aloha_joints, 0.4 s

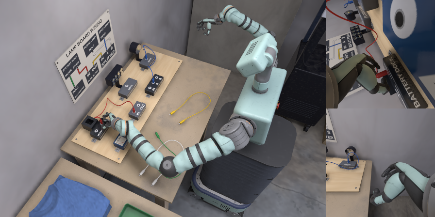R joints 9 75 26 115 103 -86 83, 470 -401 1082, 23 52 -82, 91 -41 0, 24, tips 13 14 90, 13 65 92, 5 36 62. L joints 54 57 -42 76 52 -28 -35, 719 340 940, 76 41 -50, -48 88 -2, 17, tips 13 -19 90, 14 -62 91, 6 -36 59. Torso joints 230. Base. Camera 93 855 2120, 26 -51 -82, -89 -45 0
[0.939, 0.991, -0.732, 1.327, 0.904, -0.491, -0.614, 0.22, 0.013, -0.019, 0.090, 0.014, -0.062, 0.091, 0.006, -0.036, 0.059, 0.157, 1.314, 0.460, 2.008, 1.806, -1.496, 1.453, 0.29, 0.013, 0.014, 0.090, 0.013, 0.065, 0.092, 0.005, 0.036, 0.062, 0.230, 0.000, 0.000, 0.000]

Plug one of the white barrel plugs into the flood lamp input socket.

[0.954, 1.187, -0.769, 1.603, 1.129, -0.688, -0.608, 0.30, 0.013, -0.014, 0.090, 0.014, -0.064, 0.091, 0.005, -0.036, 0.062, 0.158, 1.314, 0.459, 2.008, 1.805, -1.496, 1.453, 0.30, 0.013, 0.014, 0.091, 0.013, 0.065, 0.091, 0.005, 0.037, 0.061, 0.230, 0.000, 0.000, 0.000]
